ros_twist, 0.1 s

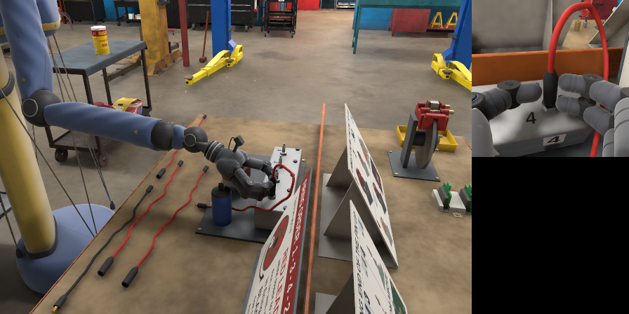R 617 -1034 114, 60 -71 -36, -76 -64 0, 17, tips 0 -22 159, 15 18 159, -15 18 161. Base. Camera 171 -1796 686, 35 80 -48, 91 -41 -1

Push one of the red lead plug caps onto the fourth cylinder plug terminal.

twist: {linear: {x: -0.001, y: 0.000, z: 0.026}, angular: {x: 0.00, y: 0.00, z: 0.00}}
gripper: {position: 0.030}
thumb: {thumb_x: 0.000, thumb_y: 0.000, thumb_z: 0.000}
index: {index_x: 0.000, index_y: 0.011, index_z: 0.000}
middle: {middle_x: 0.000, middle_y: 0.000, middle_z: 0.000}
cmd_vel: {linear: {x: 0.000, y: 0.000}, angular: {z: 0.00}}
